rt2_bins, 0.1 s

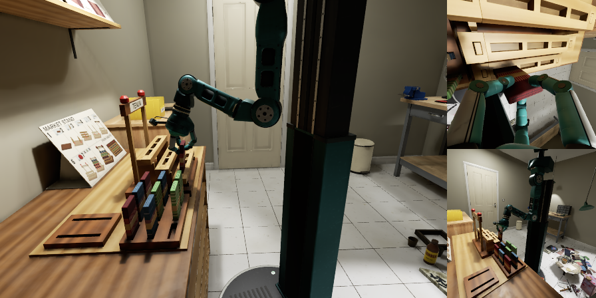R 327 -198 178, -5 -47 -88, -70 -61 37, 25, tips 0 -23 152, 20 12 152, -13 8 151. Base. Camera 418 712 472, -25 -91 -32, -96 28 -3

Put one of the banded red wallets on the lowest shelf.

0 129 128 126 128 132 128 239 128 128 128 128 128 128 128 128 128 128 128 128
